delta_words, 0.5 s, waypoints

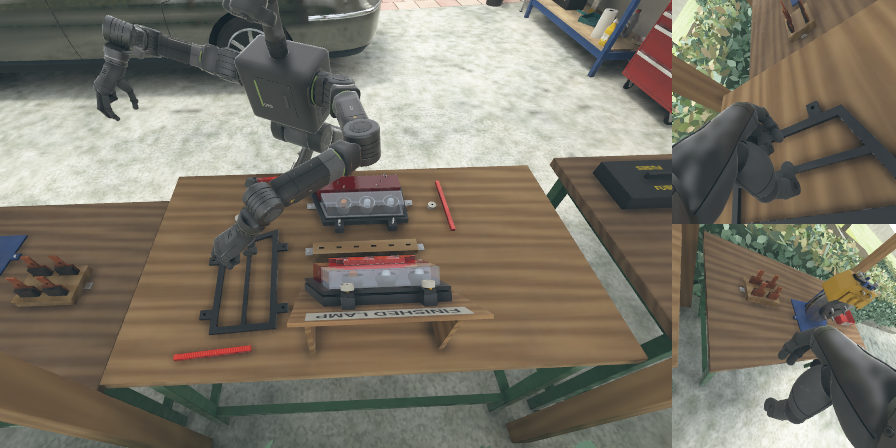R -679 576 941, 1 100 1, -57 1 -82, 55, tips 15 12 124, 23 81 125, 6 81 125, -10 41 66, -21 39 60. L -259 716 470, 3 100 2, 95 -3 30, 17, tips 17 -24 106, 17 -68 107, 6 -44 74, -10 -41 66, -21 -39 60. Base. Camera 783, 0 77 63, 100 1 0

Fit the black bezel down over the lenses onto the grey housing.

R right 0 tipaway 0 open 1t499501500i500501500m500500500r500500499l500500500 L right 15 down 52 near 32 tipnear 1 cw 12 tipleft 2 close 6t500495499i500507499m501500499r500500499l500500499 B500500500
